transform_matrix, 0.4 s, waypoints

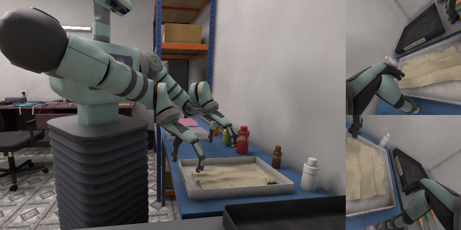R 471 -33 91, 3 -1 -100, 100 -3 3, 70, tips 13 -2 104, 18 81 106, 3 81 105. L 480 177 93, 4 0 -100, -100 4 -4, 70, tips 12 2 105, 18 -81 106, 4 -81 105. Base. Camera 715 -413 308, -60 78 -19, 79 61 1
right matrix: 0.031 0.999 0.032 0.471 1.000 -0.031 -0.006 -0.033 -0.005 0.032 -0.999 0.091; gripper: 0.070; thumb: 0.013 -0.002 0.104; index: 0.018 0.081 0.106; middle: 0.003 0.081 0.105
left matrix: -0.039 -0.999 0.035 0.480 -0.999 0.039 0.003 0.177 -0.004 -0.035 -0.999 0.093; gripper: 0.070; thumb: 0.012 0.002 0.105; index: 0.018 -0.081 0.106; middle: 0.004 -0.081 0.105
base: 0.000 0.000 0.000

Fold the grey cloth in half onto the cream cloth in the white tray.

right matrix: 0.031 0.999 0.033 0.471 0.999 -0.031 -0.007 -0.033 -0.006 0.033 -0.999 0.091
left matrix: -0.040 -0.999 0.036 0.480 -0.999 0.040 0.002 0.176 -0.003 -0.036 -0.999 0.093
base: -0.015 0.014 0.112
